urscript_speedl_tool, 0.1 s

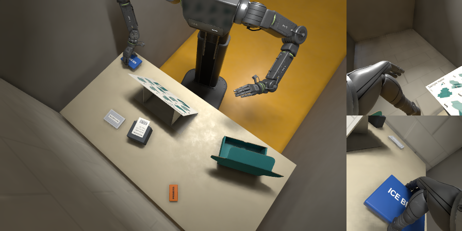R -376 1220 886, -2 100 -2, -65 -2 -76, 81, tips 13 -12 102, 18 88 105, 4 86 106, -10 86 103, -23 80 90. L 281 984 481, -90 34 -28, 29 93 22, 81, tips 12 10 103, 18 -88 105, 3 -89 106, -10 -90 103, -24 -88 86. Base. Camera 1264, -5 94 35, 100 6 0

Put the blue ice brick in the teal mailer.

speedl(in_tool([0.104, -0.007, -0.150, -0.25, 0.16, -0.59]), a=5) # right
rq_move(27) # right
set_thumb([0.000, 0.000, 0.000]) # right
set_index([0.000, 0.000, 0.000]) # right
set_middle([0.000, 0.000, 0.000]) # right
set_ring([0.000, 0.000, 0.000]) # right
set_little([0.000, 0.000, 0.000]) # right
speedl(in_tool([0.003, 0.001, -0.006, 0.00, 0.00, 0.00]), a=5) # left
rq_move(0) # left
set_thumb([0.000, 0.000, 0.000]) # left
set_index([0.000, 0.000, 0.000]) # left
set_middle([0.000, 0.000, 0.000]) # left
set_ring([0.000, 0.000, 0.000]) # left
set_little([0.000, 0.000, 0.000]) # left
set_base([0.000, 0.000, 0.00])
